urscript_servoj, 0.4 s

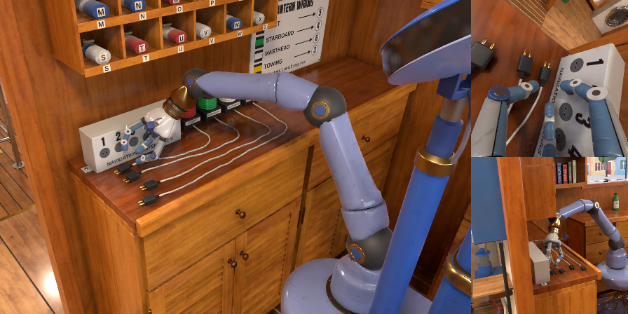R joints 8 30 34 73 12 50 15, 640 261 48, 35 56 -75, 94 -14 32, 41, tips 0 -28 146, 25 14 146, -25 14 147. Torso joints 290. Base. Camera -248 764 691, 59 -59 -55, -68 -73 4
servoj([0.1411, 0.5163, 0.5954, 1.2769, 0.2162, 0.8655, 0.2564])
rq_move(181)
set_thumb([0.000, -0.028, 0.146])
set_index([0.025, 0.014, 0.146])
set_middle([-0.025, 0.014, 0.147])
set_torso([0.290])
set_base([0.000, 0.000, 0.0000])

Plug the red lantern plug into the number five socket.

servoj([0.1207, 0.5215, 0.5683, 1.3290, 0.2067, 0.7808, 0.2979])
rq_move(179)
set_thumb([0.000, -0.029, 0.146])
set_index([0.026, 0.014, 0.146])
set_middle([-0.026, 0.014, 0.147])
